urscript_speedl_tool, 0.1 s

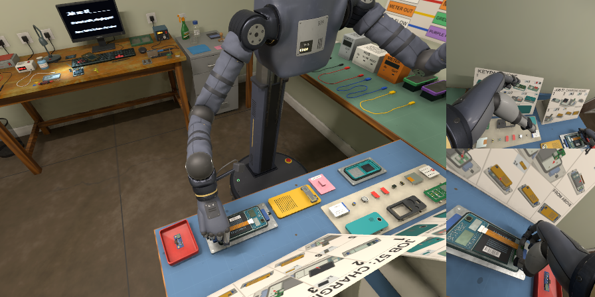R -38 651 325, 1 100 3, 29 3 -96, 4, tips 18 33 107, 18 58 108, 6 45 62, -10 43 56, -22 42 51. L 565 282 453, -74 55 -38, -49 -5 87, 96, tips 15 12 123, 21 -106 124, 4 -106 125, -13 -107 122, -28 -104 102. Base. Camera 680, -4 69 72, 100 5 0

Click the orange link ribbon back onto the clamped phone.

speedl(in_tool([0.000, 0.001, 0.012, 0.00, 0.00, 0.00]), a=5) # right
rq_move(255) # right
set_thumb([0.000, 0.000, 0.000]) # right
set_index([0.000, 0.000, 0.000]) # right
set_middle([0.000, 0.000, 0.000]) # right
set_ring([0.000, 0.000, 0.000]) # right
set_little([0.000, 0.000, 0.000]) # right
speedl(in_tool([0.000, 0.000, 0.000, 0.00, 0.00, 0.00]), a=5) # left
rq_move(0) # left
set_thumb([0.000, 0.000, 0.000]) # left
set_index([0.000, 0.000, 0.000]) # left
set_middle([0.000, 0.000, 0.000]) # left
set_ring([0.000, 0.000, 0.000]) # left
set_little([0.000, 0.000, 0.000]) # left
set_base([0.000, 0.000, 0.00])
